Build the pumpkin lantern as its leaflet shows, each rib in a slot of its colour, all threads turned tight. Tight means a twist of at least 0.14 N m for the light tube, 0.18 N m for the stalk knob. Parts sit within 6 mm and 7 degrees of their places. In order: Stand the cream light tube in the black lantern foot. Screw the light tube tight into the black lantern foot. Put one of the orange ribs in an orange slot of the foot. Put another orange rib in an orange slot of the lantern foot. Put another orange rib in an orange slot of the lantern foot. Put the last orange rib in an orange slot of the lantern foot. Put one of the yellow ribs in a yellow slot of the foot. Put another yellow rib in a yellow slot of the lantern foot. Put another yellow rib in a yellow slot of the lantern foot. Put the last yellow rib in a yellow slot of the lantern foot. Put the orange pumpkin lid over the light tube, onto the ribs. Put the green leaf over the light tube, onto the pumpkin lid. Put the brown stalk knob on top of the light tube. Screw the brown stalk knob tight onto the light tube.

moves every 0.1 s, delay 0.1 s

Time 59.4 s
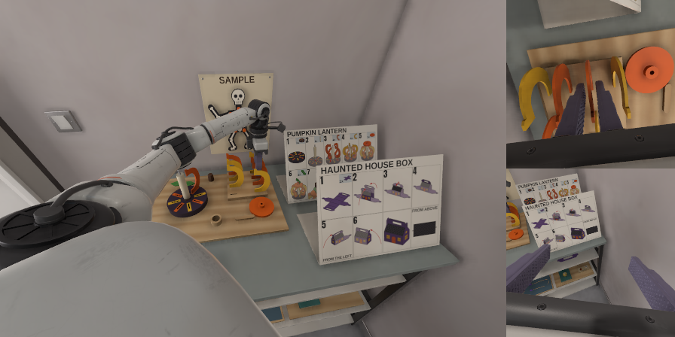C535 R604507205520557580594512468128e574531112 L505611394500600501515500401018e449554344 E547536

L500499500500500500482
hold
hold
hold
hold
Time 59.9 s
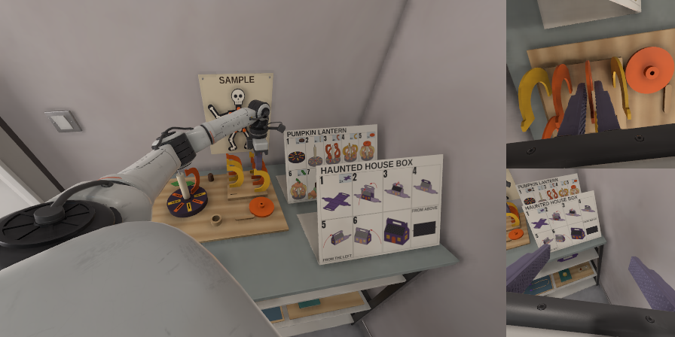C535 R604507205520557580594512468128e574531112 L505610394501600501515500401004e449554344 E547536

hold
hold
hold
L500475500
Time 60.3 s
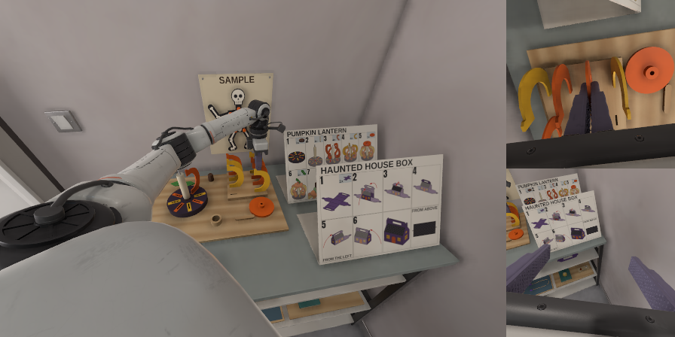C535 R604507205520557580594512468128e574531112 L505610394500600500515500401004e449554344 E547536

L500450500
L500439499
L499441498500501500500
L490447494500506501500e495470502
